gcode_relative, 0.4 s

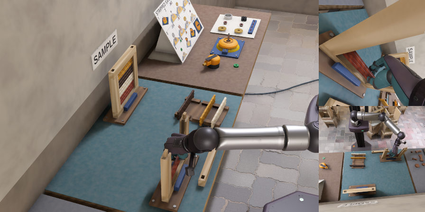R 564 402 939, 2 -48 -88, 100 1 2, 5, tips 15 35 124, 24 55 125, 6 56 125, -9 40 62, -20 38 55. Base. Camera 221 1467 1999, 29 -75 -60, -94 -34 -2

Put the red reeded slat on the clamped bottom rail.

G91 G1 X-0.2 Y-0.3 Z-3.5 A0.0 B0.0 C0.0 S0.0
M100 (thumb) -0.4 -9.6 3.5
M100 (index) 1.2 5.9 2.9
M100 (middle) 0.5 3.8 2.3
